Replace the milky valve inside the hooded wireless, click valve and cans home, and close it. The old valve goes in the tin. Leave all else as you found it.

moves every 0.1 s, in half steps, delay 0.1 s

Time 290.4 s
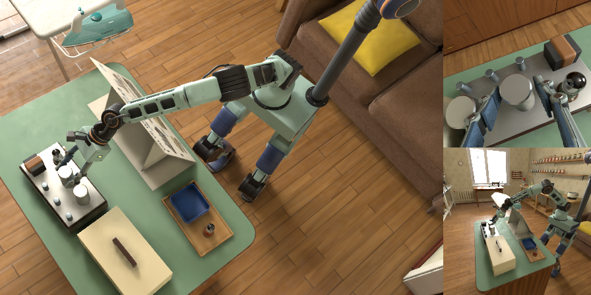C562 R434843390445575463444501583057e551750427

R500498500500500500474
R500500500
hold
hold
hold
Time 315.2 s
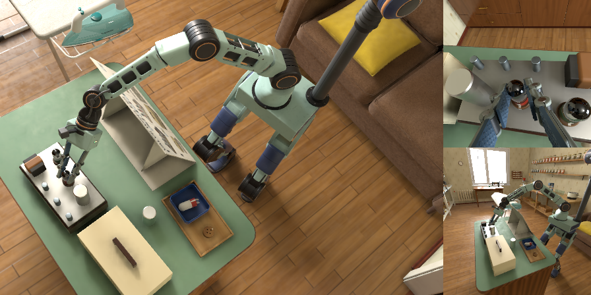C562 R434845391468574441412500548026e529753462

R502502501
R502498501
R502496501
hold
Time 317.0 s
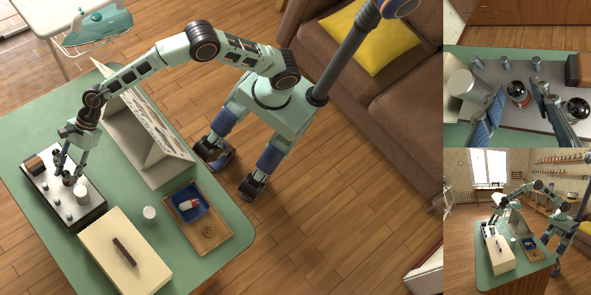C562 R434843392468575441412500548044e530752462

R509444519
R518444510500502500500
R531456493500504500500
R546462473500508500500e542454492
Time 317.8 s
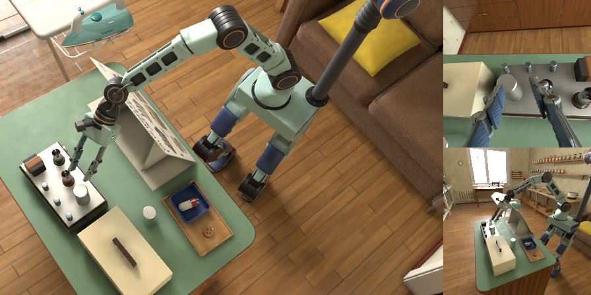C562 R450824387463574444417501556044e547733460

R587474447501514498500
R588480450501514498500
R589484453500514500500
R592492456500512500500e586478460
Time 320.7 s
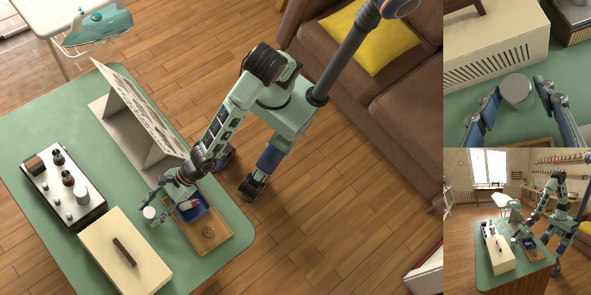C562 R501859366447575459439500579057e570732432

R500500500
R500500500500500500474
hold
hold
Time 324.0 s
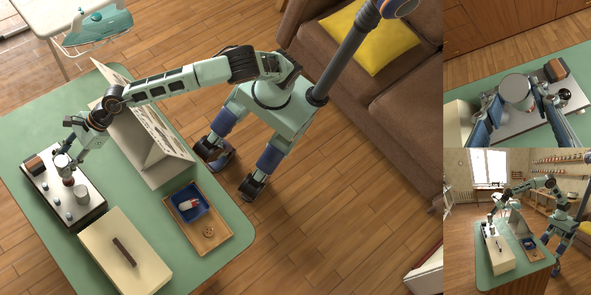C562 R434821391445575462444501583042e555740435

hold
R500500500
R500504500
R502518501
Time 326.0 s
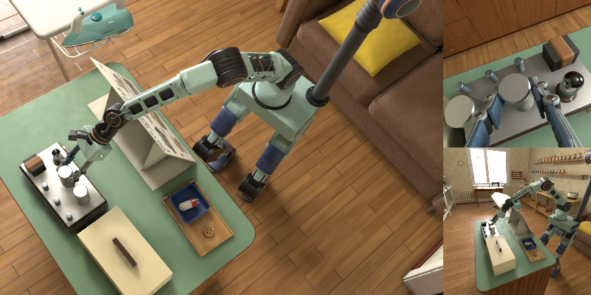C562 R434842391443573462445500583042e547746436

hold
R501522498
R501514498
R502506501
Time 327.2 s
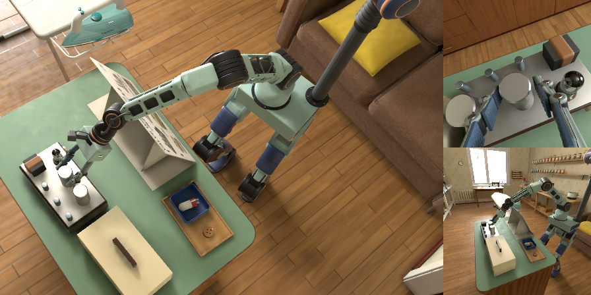C562 R434842391445575463444500583057e548746434

R502490501
R508472506
R515454511
R519442512e527462518
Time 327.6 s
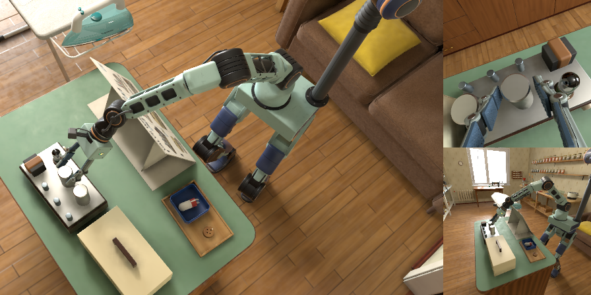C562 R435838392445575463445500583056e549744435

R526442500498498499500e532462516
R536446482497496501500
R551454461499496502500
R563458442498494504500
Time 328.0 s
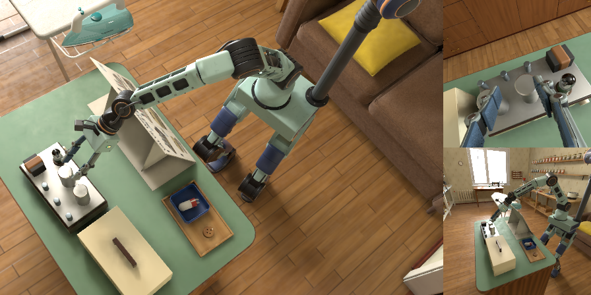C562 R442826390445574461443501582056e557736437

R571462434498494504540
R575470429497494503540
R576478426497494503540
R574486427499494502540
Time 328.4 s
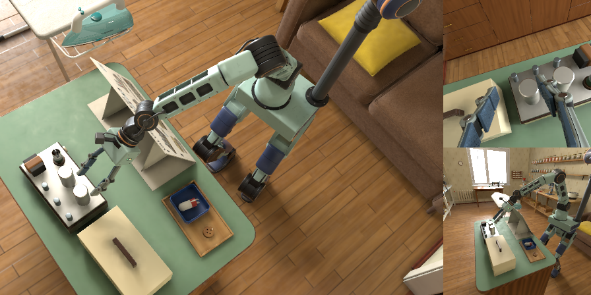C562 R458818375445571457439501580071e569730436

R575494423499494502540
R575500425498494504536
R576508426497494503500
R574514427497494501500
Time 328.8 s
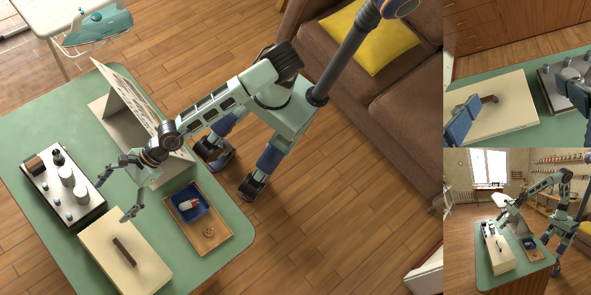C562 R475817359445570454436500577126e580728432

R569522429499494502500
R566528430498496504500
R552530443497496501500
R533524462
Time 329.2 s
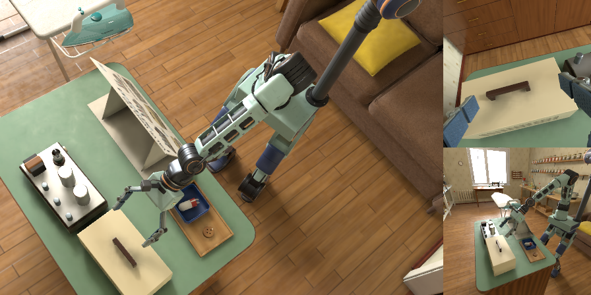C562 R490822343445568451433500574128e589731425

R516516478499498502500
R509508489
hold
hold
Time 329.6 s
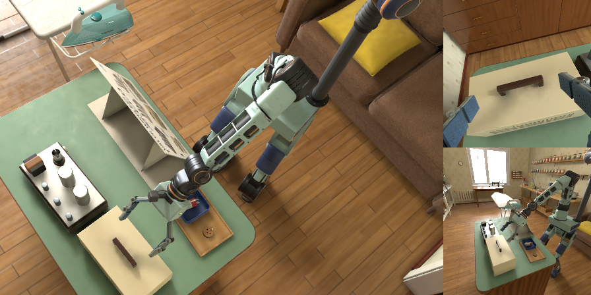C562 R493825339445567450432500574128e590733422

hold
R492514494
R484530487
R476548479
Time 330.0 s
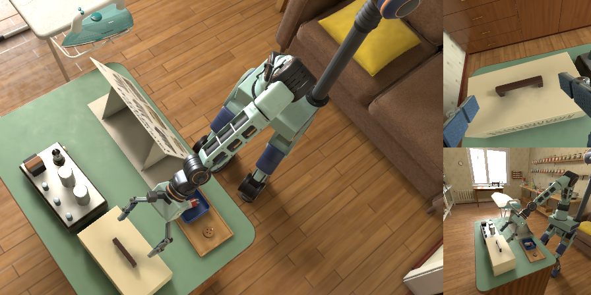C562 R492827338445567450432500574127e589733422

R474554474
R472558473
R476550475
R482536482
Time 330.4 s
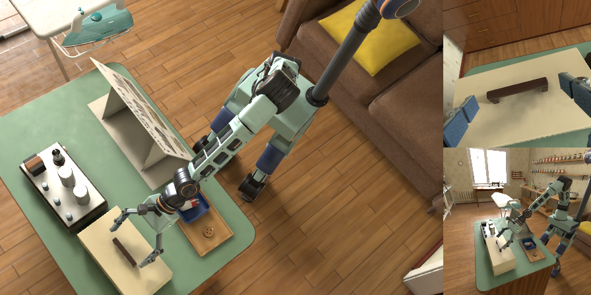C562 R486839333446568450432500574128e580741417

R488524488
R493514495
hold
hold
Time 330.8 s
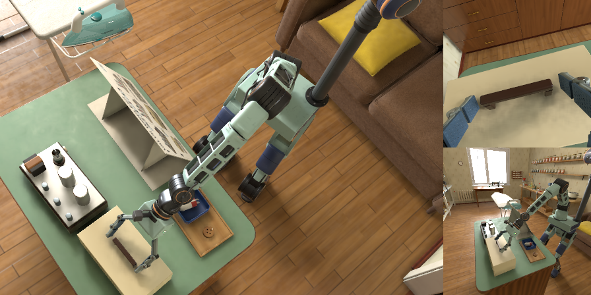C562 R484844331446567450432500574128e575745415

R501498498500500500463
hold
hold
hold
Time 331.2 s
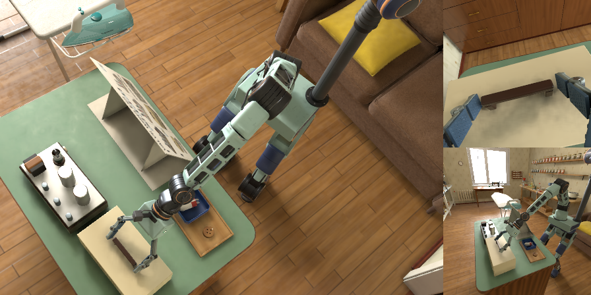C562 R484843330446567450432500574115e575746414

hold
hold
hold
hold
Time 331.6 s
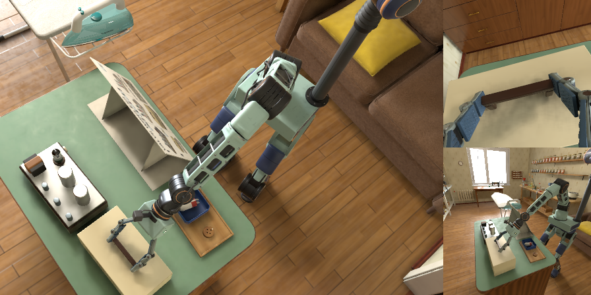C562 R484843330446567450432500574103e575746414

R499490502
R499476502
R500454500
R501436498
R497418503e537480505
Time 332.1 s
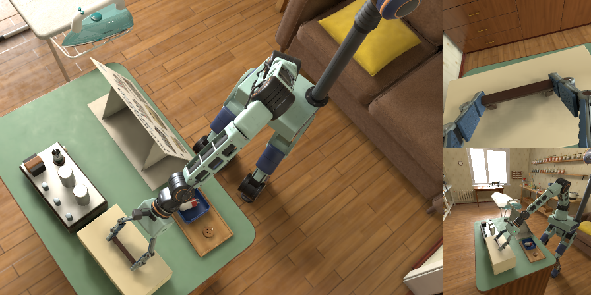C562 R484839331446568450432500573103e579744414

R491402507e531474513
R482398518e522474516
R476402522e510474522
R465408533e497474527
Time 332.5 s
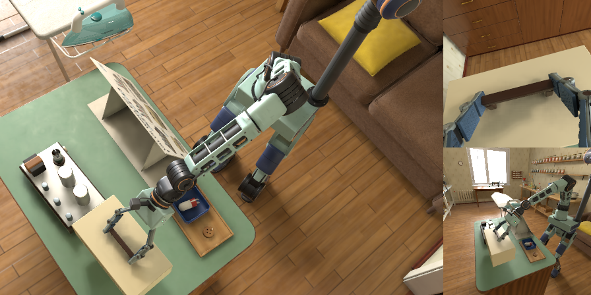C562 R482820332446568450432500573103e586739416

R456416544e486476529
R447430554e475478533
R440440562498500499500e468480534
R436456566
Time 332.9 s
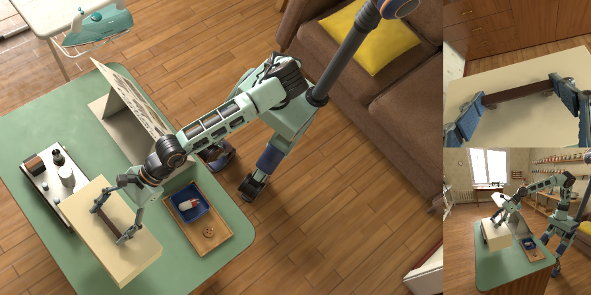C562 R473801342446568450432500574103e584734423

R434466570
R433480572499500502500
R430488575
R427498576
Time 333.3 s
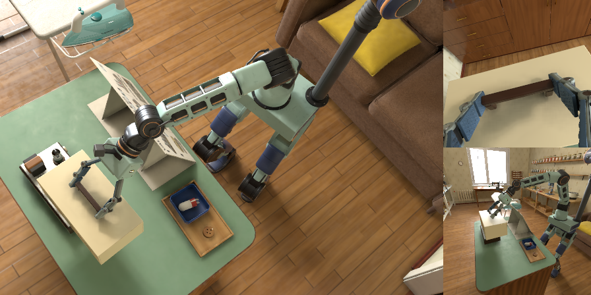C562 R458794357446568450432501573103e574732430

R430506575
R430512575
R433518574
R436522571
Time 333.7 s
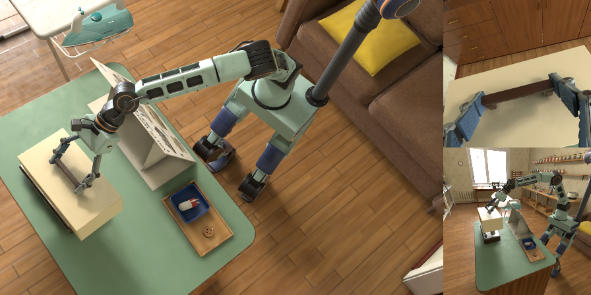C562 R442796374446568449432501573103e563734435

R444524561
R460522544
R475516529
R490508513
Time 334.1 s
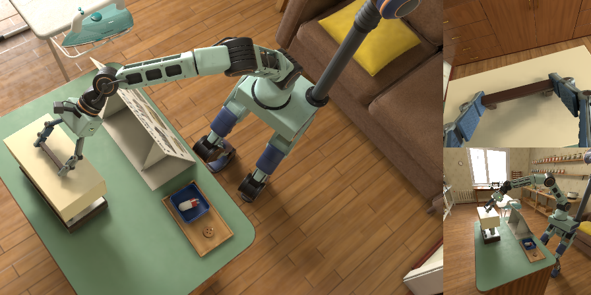C562 R430801386446568449432501573103e553738440

hold
R502498501
hold
hold
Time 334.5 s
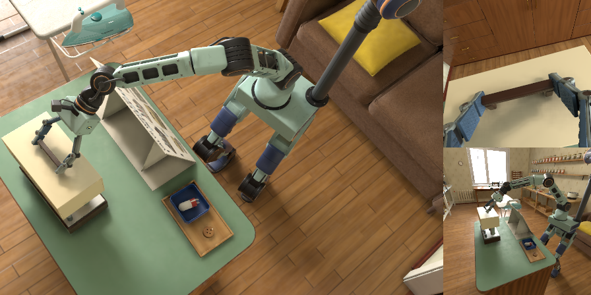C562 R428803389446567450432500573103e551739440

hold
R502516501
R502536501
R503554499
R502558501
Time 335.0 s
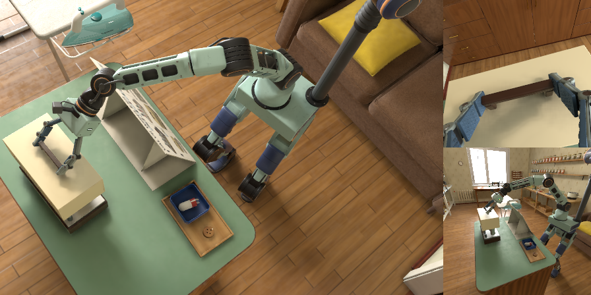C562 R428805389446567450432500573103e551739440

R502562501
R501562503
R502552501
R502536501
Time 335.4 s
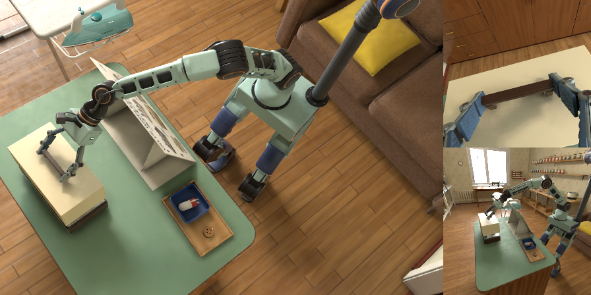C562 R428821388446567450432500573103e548742440

R502524501
R502520501
R502518501
R502514501
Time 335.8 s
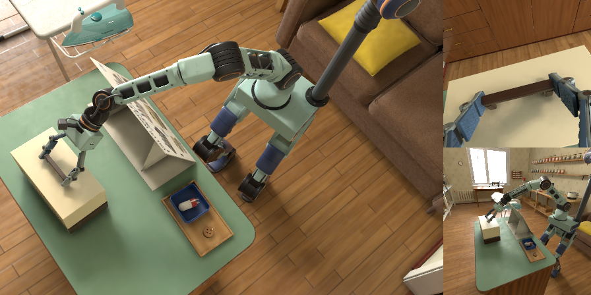C562 R428828388446567450432500573103e546744440

R500508500
hold
hold
R500504500500500500524
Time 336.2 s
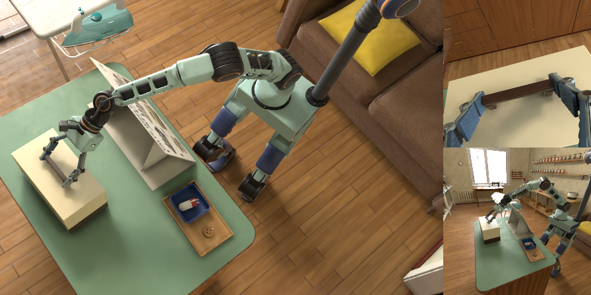C562 R428829388446567450432500573103e545745440

hold
hold
hold
hold
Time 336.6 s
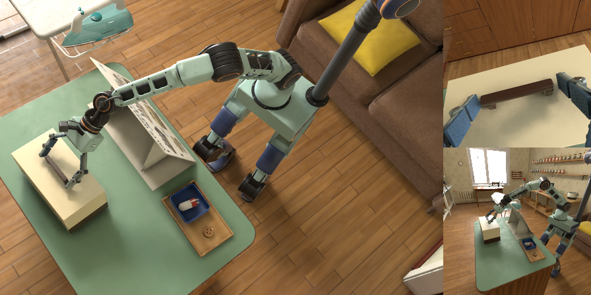C562 R428830388446567450432500573128e545745440

hold
R505490504
R510472508
R517448516
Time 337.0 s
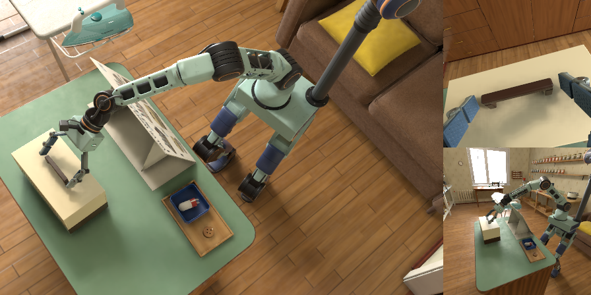C562 R429829389446567450432500573127e545745440

R527428524
R534418532
R539418536
R536432532
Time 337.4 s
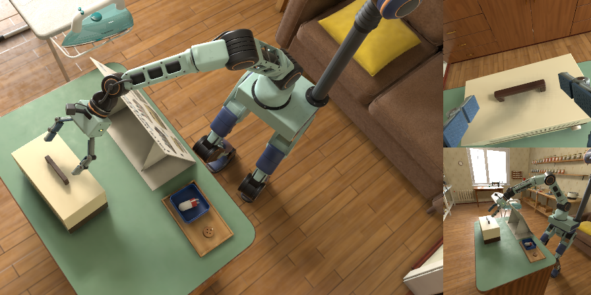C562 R435813395445567450432500574127e553735443

R527452524
R514474514
R505490504
hold
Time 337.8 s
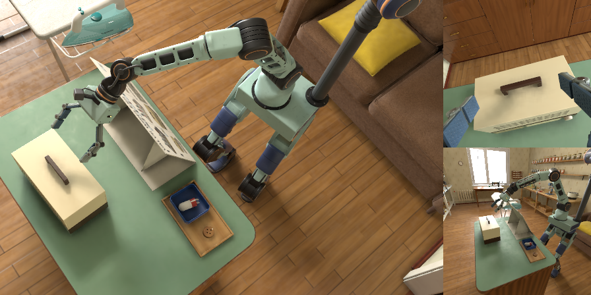C562 R440803399445567450432500573127e561728448

hold
hold
hold
hold
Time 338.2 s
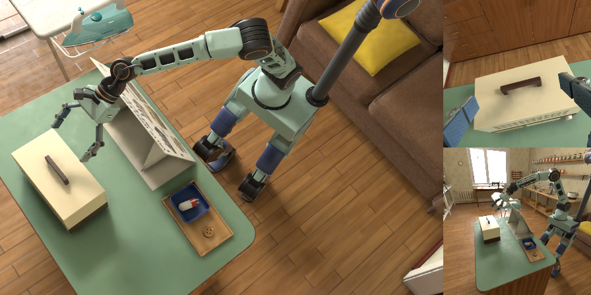C562 R440803399446567450432500573127e561728448

hold
hold
hold
hold
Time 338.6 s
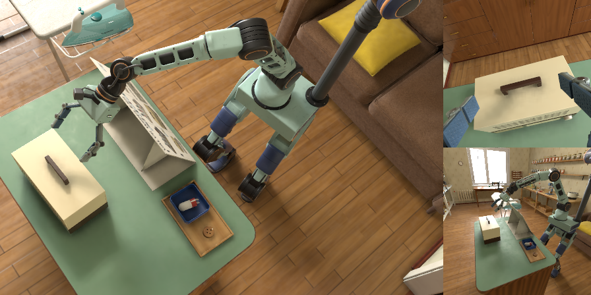C562 R440803399446567450432500573127e561728448

done
